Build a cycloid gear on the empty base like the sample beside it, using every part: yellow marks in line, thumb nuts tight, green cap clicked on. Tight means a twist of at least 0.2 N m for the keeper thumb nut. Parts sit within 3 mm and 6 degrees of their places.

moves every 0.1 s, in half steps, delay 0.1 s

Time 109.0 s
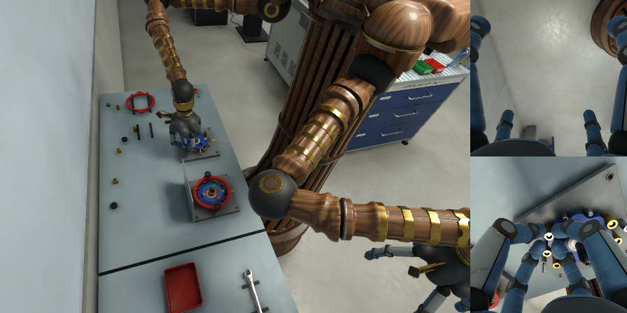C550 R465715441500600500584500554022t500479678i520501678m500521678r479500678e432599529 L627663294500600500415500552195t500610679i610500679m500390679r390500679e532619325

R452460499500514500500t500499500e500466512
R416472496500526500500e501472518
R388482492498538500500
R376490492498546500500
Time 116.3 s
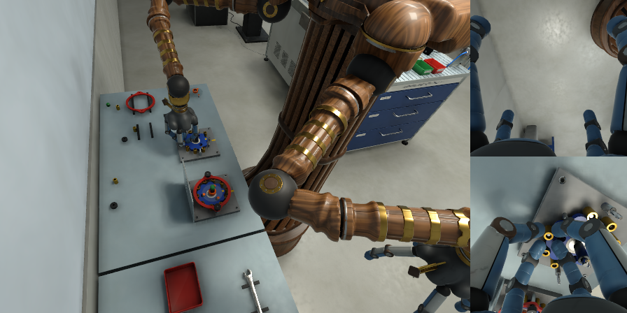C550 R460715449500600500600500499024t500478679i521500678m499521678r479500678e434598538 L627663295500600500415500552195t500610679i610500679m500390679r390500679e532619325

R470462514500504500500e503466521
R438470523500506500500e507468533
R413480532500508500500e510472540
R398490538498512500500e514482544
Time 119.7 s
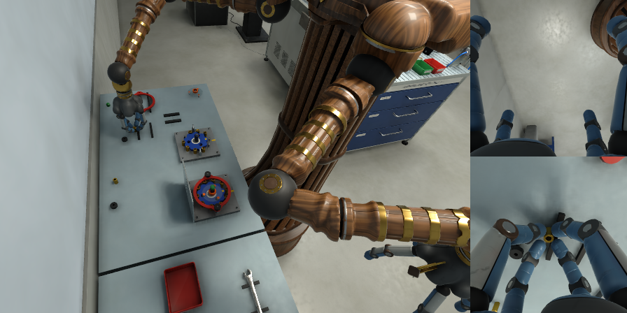C550 R400721470500600500597500475018t500482679i519500679m500519679r481500679e438599553 L627663295500600500415500552195t500610679i610500679m500390679r390500679e532619324

Rt500505500i495500500m500494500r505500500
Rt500501499i499500499m500498499r501500499
R502496502500502500500t500506496i492500495m500491494r508500495
R502482502t500511493i485500491m500484490r515500491
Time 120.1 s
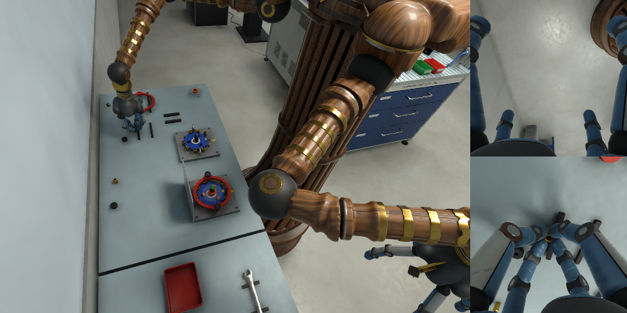C550 R400720469500600500597500475012t500484680i516500680m500516680r484500680e438599553 L627663295500600500415500552195t500610679i610500679m500390679r390500679e532619324

R504460501t500514492i480501488m500480488r519500489
R520438499r517499490
R545426496m498481489e504452515
R580436493e506448515
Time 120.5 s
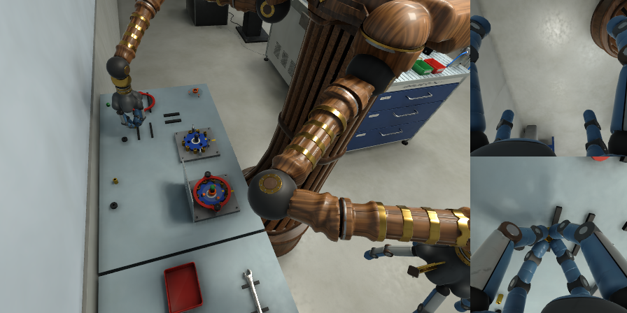C550 R403711469500600500597500474009t500486678i515499678m501515679r486501678e440591556 L627663295500600500415500552195t500610679i610500679m500390679r390500679e532618325

R607454487e505464509
R621472485500498498500e503480505
R628484484e500486500
R628492484
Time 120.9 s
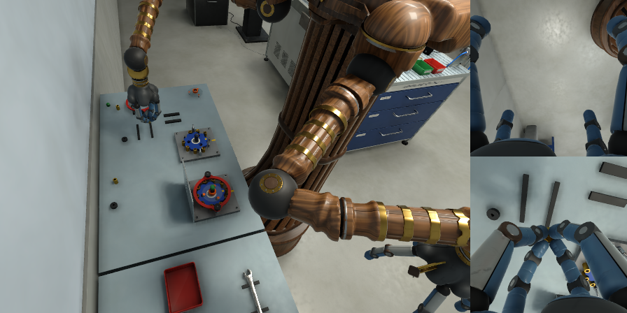C550 R423702467499600500597501475009t500486678i515499678m501515679r486501678e441584559 L627663295500600500415500552195t500610679i610500679m500390679r390500679e532619325

R628498484
R629502487
R629502487500498498500e487520468
R630504485i482503489r516497491e482524457
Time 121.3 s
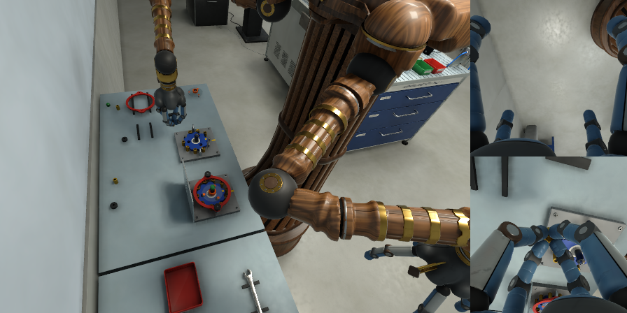C550 R451701463499600500597501475009t500486678i515499678m501515679r486501678e440585556 L627663295500600500415500552195t500610679i610500679m500390679r390500679e532618325

R626508484
R617516487
R603524489
R572534492
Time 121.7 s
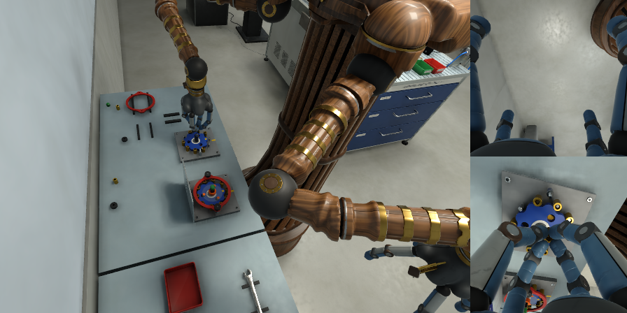C550 R478703459499600500597501476009t500486678i515499678m501515679r486500678e436594546 L627663294500600500415500552195t500610679i610500679m500390679r390500679e532619325

R543538498
R518524501
hold
hold
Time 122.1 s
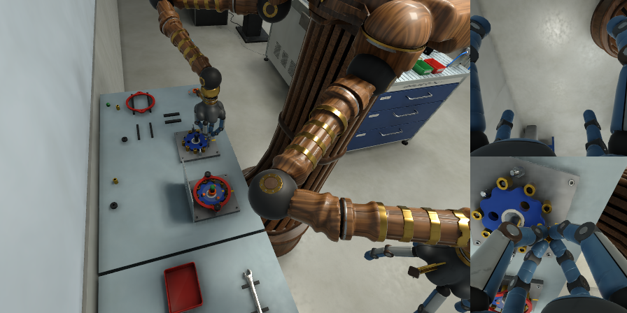C550 R489710458500600500597500476009t500486678i515499678m501515679r486500678e435604539 L627663294500600500415500552195t500610679i610500679m500390679r390500679e532619325

hold
R502508502
R502516502500498500500
R502514502500490500500
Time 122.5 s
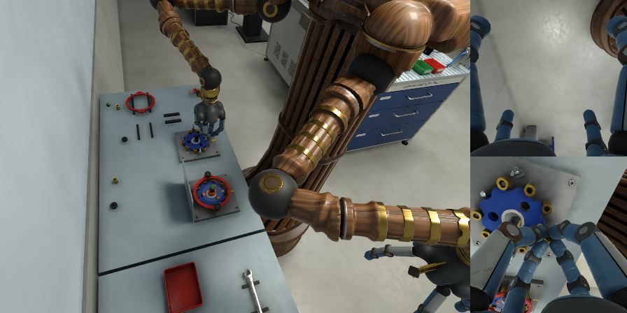C550 R489711458500600500597500476009t500486678i515499678m501515679r486500678e435604539 L627663294500600500415500552195t500610679i610500679m500390679r390500679e532619325

R502506502500480500500
R502504502498470500500
R502506502498466500500m497481489r516497490
R500504502500478500500
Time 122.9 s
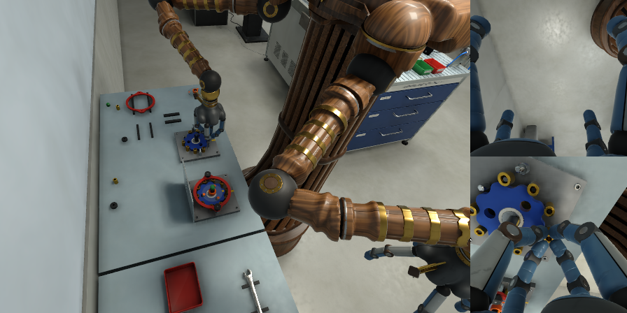C550 R489713458500600500599500490009t500486678i515499678m501515679r486500678e434603537 L627663294500600500415500552195t500610679i610500679m500390679r390500679e532619325

hold
hold
R502498502
R502500502t500509495i486502492m498486492r512498493
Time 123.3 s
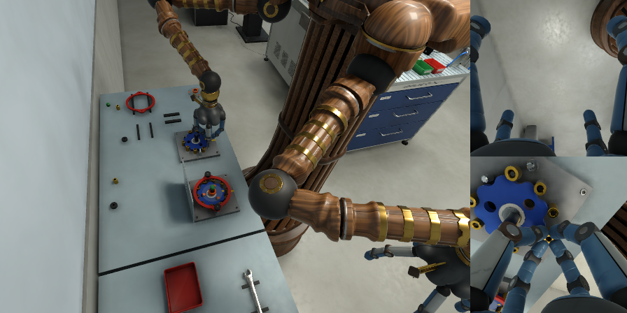C550 R489714458500600500600500500009t500486678i515500678m500515679r486500678e434601536 L627663294500600500415500552195t500610679i610500679m500390679r390500679e532619325

R500504502t500503499i495501498m499495498r504499498
R500508502t500499500i501500500m500501500r499500500
R500506500t500499500i501500500m500501500r499500500
Rt500498499i502500499m500502499r499500499
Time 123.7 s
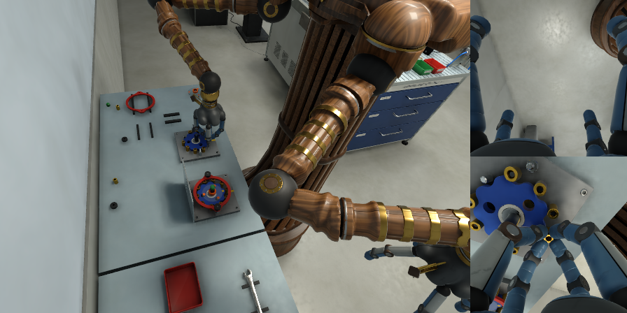C550 R488715458500600500600500499012t500485679i516499679m500516679r484500678e434602536 L627663294500600500415500552195t500610679i610500679m500390679r390500679e532619325

R502500502t500498499i502500499m500502499r498500499
R502498502t500495500i505500500m500506500r495500500
R502496502t500495500i506500500r494500501
R502492502i504500501r496500501
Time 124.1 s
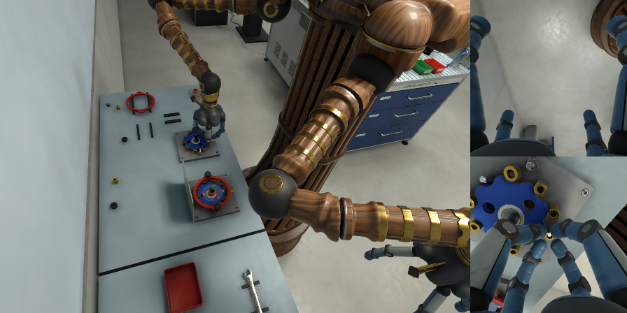C550 R488715458500600500600500499018t500482678i519499678m500519678r482500678e434602536 L627663294500600500415500552195t500610679i610500679m500390679r390500679e532619325

R501474504t500498500r498500501
R496454499
R478442487500502500500r499500500
R456438469500504500500
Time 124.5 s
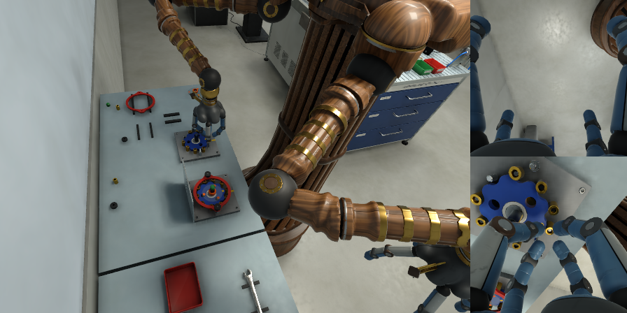C550 R488710457500600500600500499026t500478678i523499679m500523679r478500679e434598536 L627663294500600500415500552195t500610679i610500679m500390679r390500679e532619325

R429458449500504500500e497448481
R407484434500506500500
R395498428500508500500
R395498428500508500500
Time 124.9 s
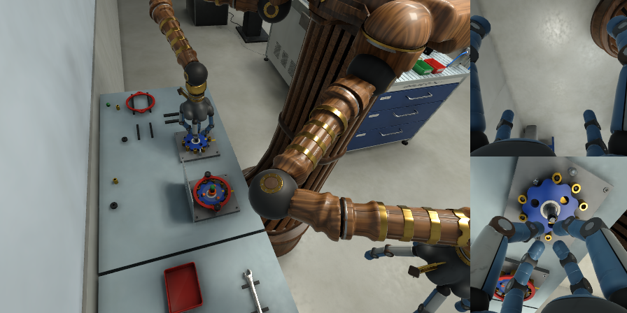C550 R473701447500600500600500496026t500478678i523499679m500523679r477500679e433588533 L627663295500600500415500552195t500610679i610500679m500390679r390500679e532619325

R397498428498508502500e494500457
R399500431498508502500
R399500429498508502500
R397500428498508502500e496520447
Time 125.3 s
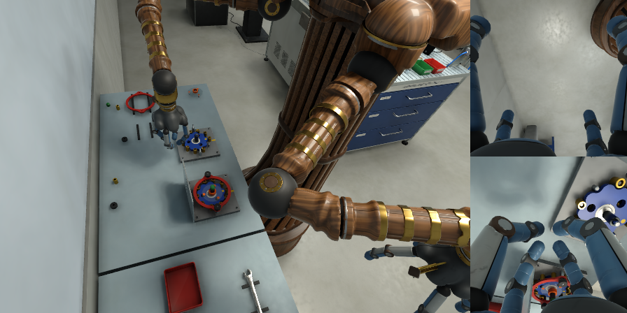C550 R450701431501600500599499490026t500478678i523499679m500523679r477500679e432588525 L627663294500600500415500552195t500610679i610500679m500390679r390500679e532617325

R395498430500508502500e497514437
R395498428500508502500e500520433 Le495506503
R397496428497506504500e502524430
R399500431497506504500e505528422
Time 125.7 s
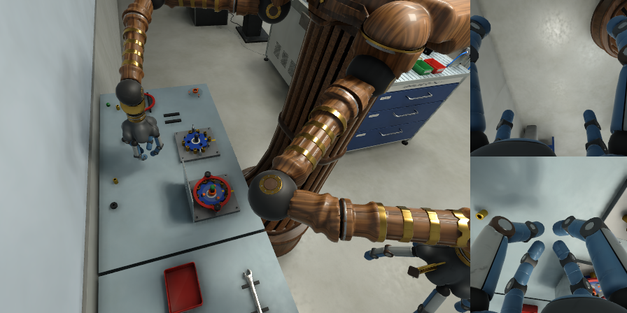C550 R427701414501600501599499484026t500477678i523499679m500523679r477500679e431592512 L627663294500600500415500552195t500610679i610500679m500390679r390500679e532619325

R404502436e510530421
R414506441e512530415
R436520456499502504500e516530434
R461532474e513534449
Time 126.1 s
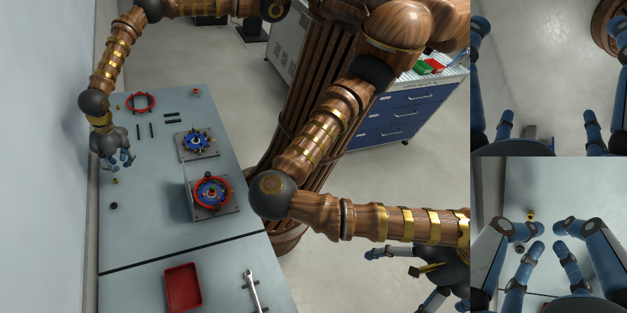C550 R405701399502600500598499481026t500477678i523499679m500523679r477500679e433597495 L627663294500600500415500552195t500610679i610500679m500390679r390500679e532619325

R481522491e508524473
Re503510490
hold
hold
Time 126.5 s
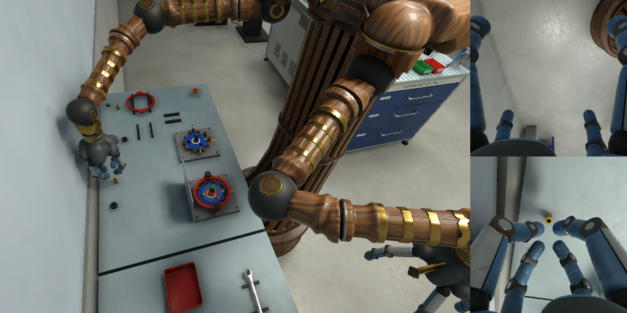C550 R399706395501600500598499480026t500477678i523499679m500523679r477500679e434601489 L627663294500600500415500552195t500610679i610500679m500390679r390500679e532619324

R502522502
R502544502
R502554502500498500500
R500550502e511532481
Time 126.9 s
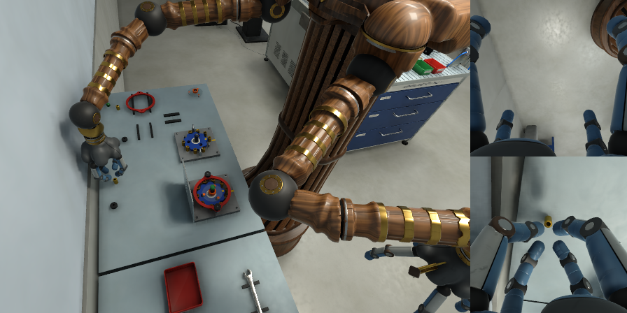C550 R400710396500600500598500480026t500477678i523499679m500523679r477500679e435605488 L627663294500600500415500552195t500610679i610500679m500390679r390500679e532619324

R502542502e511526483
R502530502e510522487
R501516504
hold
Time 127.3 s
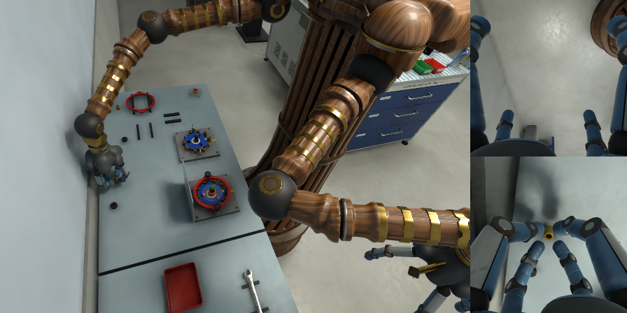C550 R400720395500600500598500481026t500477678i523499679m500523679r477500679e436610486 L627663294500600500415500552195t500610679i610500679m500390679r390500679e532619325

hold
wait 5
Rt500504500i495501500m500494500r504500500
hold
Rt500504500i495500499m500494499r505500500
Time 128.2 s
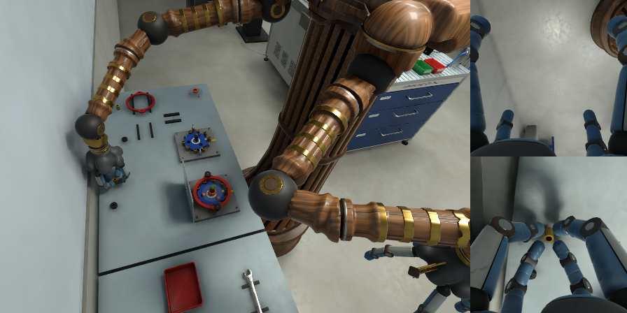C550 R399721396500600500598500481024t500478678i522500679m500522679r478500679e437610486 L627663294500600500415500552195t500610679i610500679m500390679r390500679e532619325

R502496502498502500500t500504500i494500499m500494499r505500500
Rt500504500i495500500m500494500r505500500
R501498504t500504500i496500500r505500500
Rt500501500i499500499m500498499r501500499
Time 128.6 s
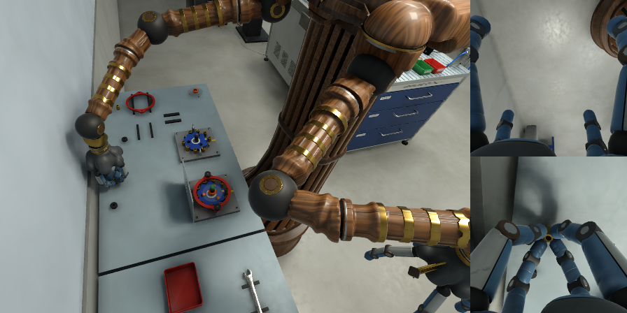C550 R400720396500600500598500480013t500483679i516500679m500516679r483500679e436610486 L627663294500600500415500552195t500610679i610500679m500390679r390500679e532619325

R501496504500502500500t500505497i492500495m500491494r508500495
R501482504t500510494i485500491m500484490r515500491
R505464507t500513492i481500489m500480488r519500489
R521450523m500481488
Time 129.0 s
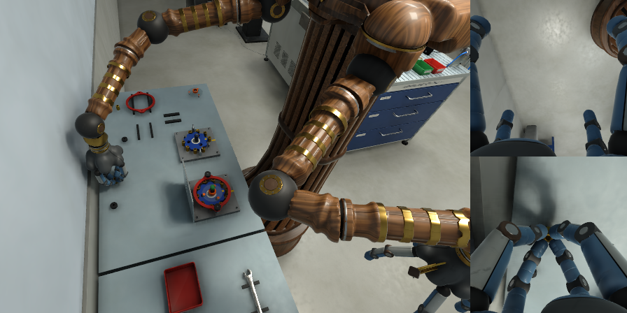C550 R400719396500600500598500479010t500484679i515500678m500514679r485500678e436610487 L627663294500600500415500552195t500610679i610500679m500390679r390500679e532619325

R538446542500498500500e483458546
R558454563500490500500e482454566
R574468577500482500500e486462583
R580480586500476498500e491474588
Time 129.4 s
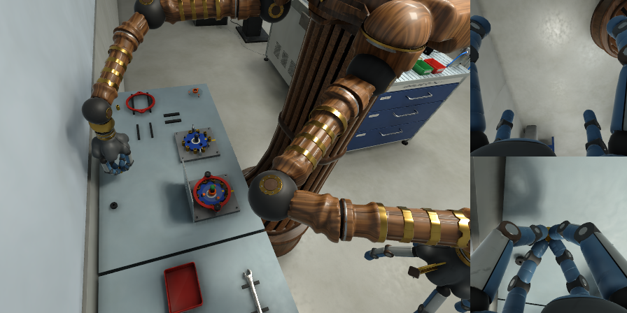C550 R407709404499600500598501482009t500485678i514500678m500513678r485500678e432600499 L627663294500600500415500552195t500610679i610500679m500390679r390500679e532619324

R582488589501470496500e496478582
R584496589503466496500e499482575
R584500589502464498500e502484569
R584502589502464498500e504484567
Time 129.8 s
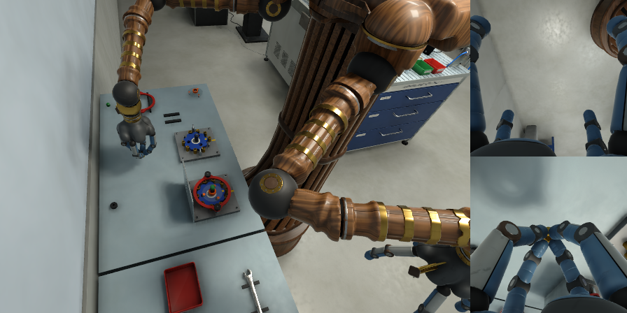C550 R425706422499600499600501504009t500485678i514500678m500513678r485500678e431593519 L627663295500600500415500552195t500610679i610500679m500390679r390500679e532619325

R584500589500464498500e507484566
R586502589500466498500e511488566
R582502589500468498500e512484558
R577506582503472496500
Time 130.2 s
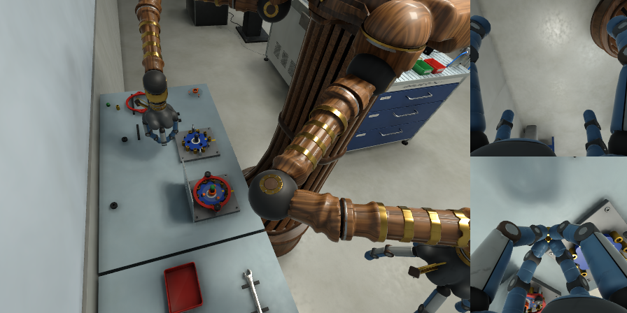C550 R444706441498600499595502530009t500485678i514500678m501513678r485500678e433589535 L627663294500600500415500552195t500610679i610500679m500390679r390500679e532619324

R567508570502478498500
R551516554502486498500i482501489m499482489r517499490
R534518533500492498500
R516514516
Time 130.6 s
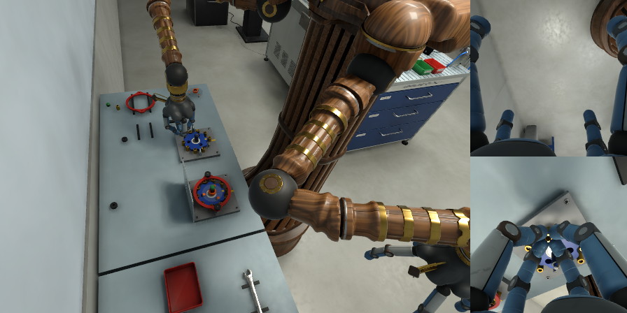C550 R458708456499600500589501546009t500485678i514500678m500513678r485500678e436588545 L627663295500600500415500552195t500610679i610500679m500390679r390500679e532619325

hold
hold
hold
R504508503
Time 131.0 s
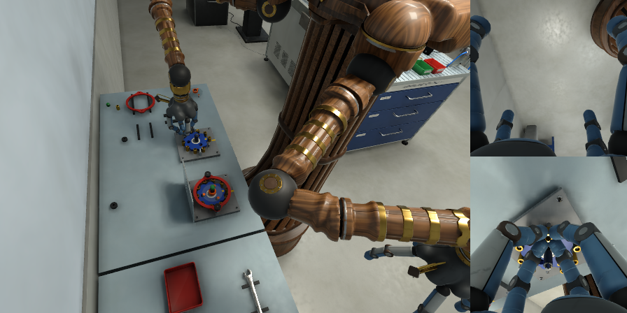C550 R460710458500600499588500547009t500485678i514500678m500513678r485500678e436589546 L627663295500600500415500552195t500610679i610500679m500390679r390500679e532619325

R503516505500498500500
R501512504500490500500
R500504502500482500500
R500504502500470500500
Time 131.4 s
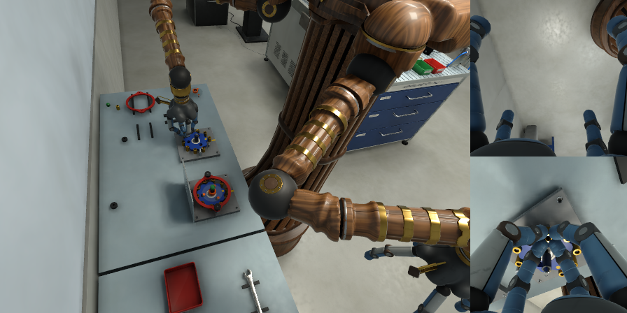C550 R460713458500600500587500550009t500485678i514500678m500513678r485500678e436590546 L627663295500600500415500552195t500610679i610500679m500390679r390500679e532619325

R500506502500466500500
R500504502500478500500
R502500502500492500500
hold
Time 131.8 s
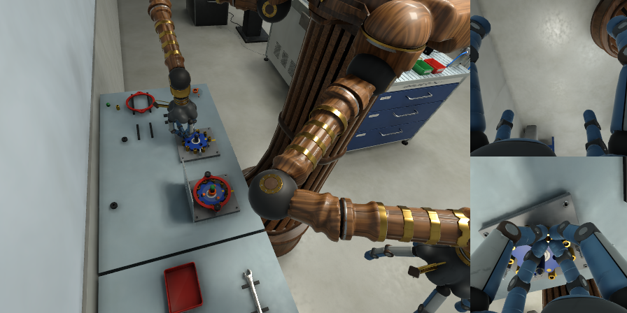C550 R460714458500600500575500566009t500485678i514500678m500513678r485500678e435588544 L627663294500600500415500552195t500610679i610500679m500390679r390500679e532619325

hold
R502506502t500509495i487501492m500486492r513499493
R502510502t500503499i495500498m500495498r504500498
Rt500499500i501500500m500501500r499500500
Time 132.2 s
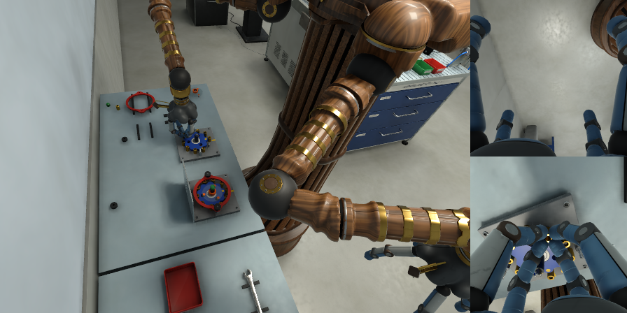C550 R460714458500600500574500567009t500485678i514500678m500514678r485500678e435589544 L627663295500600500415500552195t500610679i610500679m500390679r390500679e532619325

R502502500500502500500t500499500i501500500m500501500r499500500
R502500500t500498499i502500499m500502499r499500499
R502498502t500498499i502500499m500502499r498500499
R502496502t500495500i506500500m500507500r495500500
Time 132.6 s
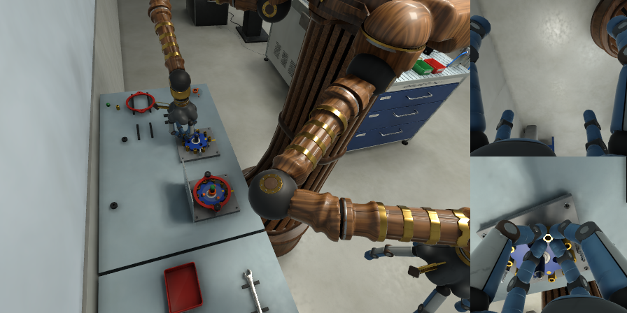C550 R460715458500600500575500566014t500483679i516500678m500516679r483500679e435590543 L627663295500600500415500552195t500610679i610500679m500390679r390500679e532619325

R502492502r494500500
R497476504500502500500r496500501e501478496
R489460508500506502500
R458462524500518502500
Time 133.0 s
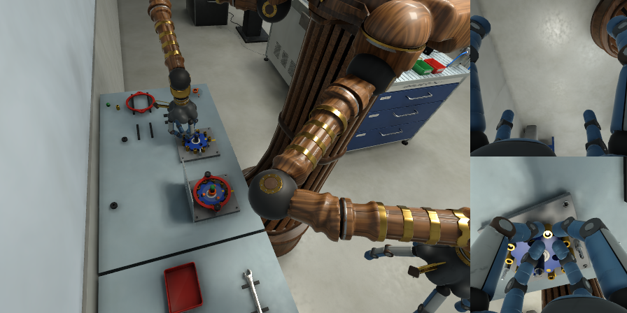C550 R460713458500600500575500566024t500478679i522500678m500522679r478500678e435587544 L627663295500600500415500552195t500610679i610500679m500390679r390500679e532619325

R427474542500534500500
R401482554500552498500
R390490559498564498500e525490562
R388496560500572500500
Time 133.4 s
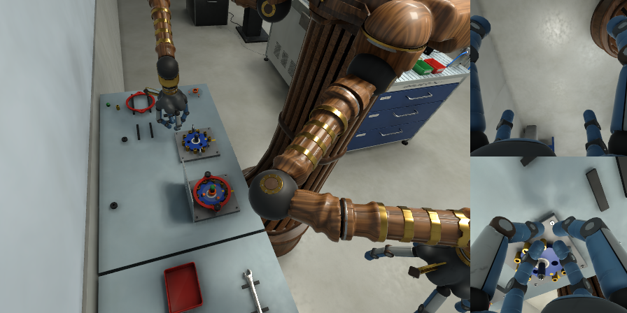C550 R445706466500600500589500545025t500478679i522500678m500523679r478500679e439581555 L627663294500600500415500552195t500610679i610500679m500390679r390500679e532619325

R388496560500578502500
R388498560500584502500
R388498560500584502500e512514526
R388498559500582500500e506514513
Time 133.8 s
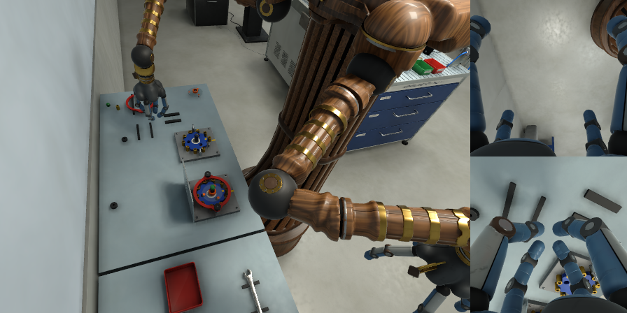C550 R420706479500600500599499487025t500478679i522500678m500523679r478500679e445583567 L627663295500600500415500552195t500610679i610500679m500390679r390500679e532619325

R388498560502580500500e501516504
R390500559502576502500e498518498
R391498557502568502500e495520493
R395498555500556502500e492522487
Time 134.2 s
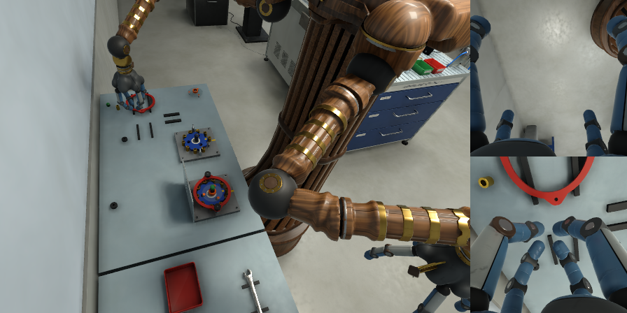C550 R395706493501600500573499432025t500478679i522500678m500523679r478500679e446585569 L627663295500600500415500552195t500610679i610500679m500390679r390500679e532619325

R403498553501542504500
R425502542502524502500
R443494530
R471498516
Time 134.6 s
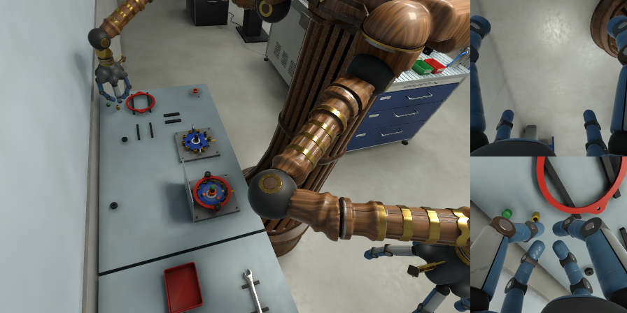C550 R374706504501600499547499412025t500478679i522500678m500523679r478500679e445590567 L627663295500600500415500552195t500610679i610500679m500390679r390500679e532619325

R493498503
R504498499502500502500
hold
R502498498500500502500
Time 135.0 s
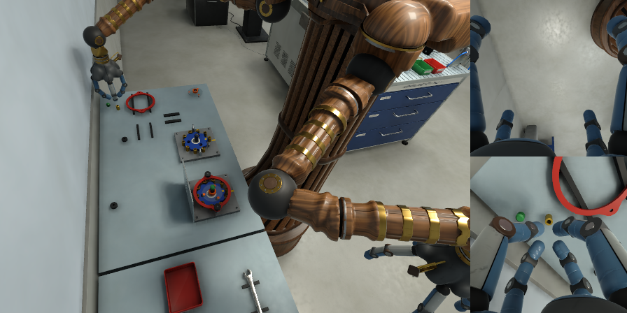C550 R370706506501600500546500411025t500478679i522500678m500523679r478500679e444592566 L627663295500600500415500552195t500610679i610500679m500390679r390500679e532619325

hold
R502502502
R502520500e494514487
R502540500e494526485
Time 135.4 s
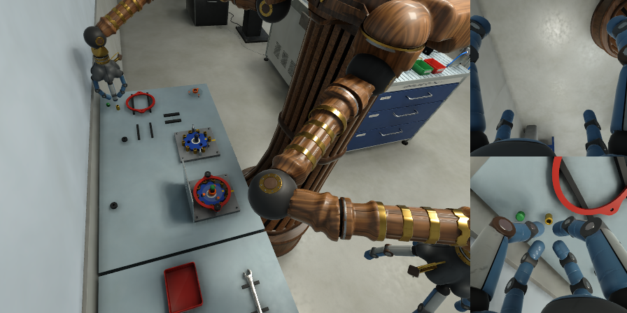C550 R370706506500600500546500411025t500478679i522500678m500523679r478500679e444592566 L627663295500600500415500552195t500610679i610500679m500390679r390500679e532619325

R502548498500498500500e491536480
R502548500e496536485
R502540500e498532488
R502528500e494522485
